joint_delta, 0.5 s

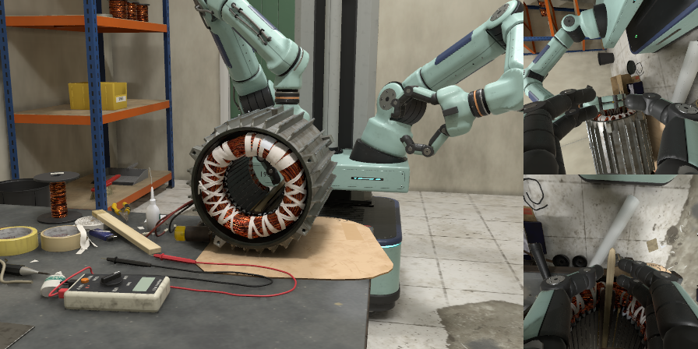R joints -4 35 26 108 -61 64 -49, 539 -57 95, 7 0 -100, 2 100 0, 22, tips 0 -23 177, 15 21 178, -15 21 178. L joints 43 38 36 91 -14 108 -156, 500 208 219, -34 -88 -34, 15 31 -94, 42, tips 0 33 159, 15 -31 160, -15 -32 160. Torso joints 32. Camera 1899 170 390, -96 -20 -21, -21 98 0

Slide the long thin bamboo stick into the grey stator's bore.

R490452511592509462561501t500499500i500500500m500500500 L500500500500500500500499t500500500i500501500m500500500
